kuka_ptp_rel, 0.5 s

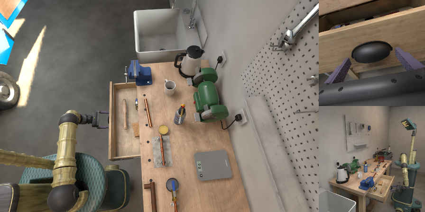R joints -97 96 14 66 -83 86 -17, 134 503 36, 94 0 -34, 0 -100 0, 110. Torso joints 775. Camera 464 19 1293, 6 41 -91, 99 -10 2

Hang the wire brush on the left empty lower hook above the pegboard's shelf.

PTP_REL {A1 3.89, A2 -8.22, A3 5.76, A4 6.86, A5 3.85, A6 -0.67, A7 0.64}
GRIP(104.9)
